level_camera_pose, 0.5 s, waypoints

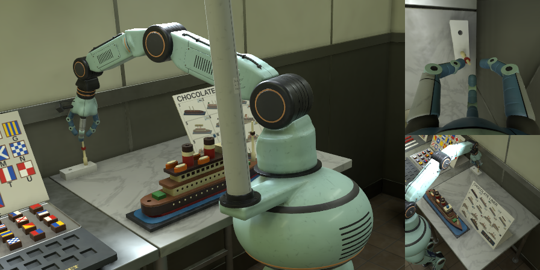R -448 468 1584, -27 94 20, -14 -24 96, 32, tips 0 -24 147, 21 12 146, -21 12 146. Base. Camera 1430, -2 30 95, 100 6 0
R388617646473594520486476596032t500500500i500500500m500500500 B500500500

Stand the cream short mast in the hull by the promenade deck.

R388640646473594521485475596033
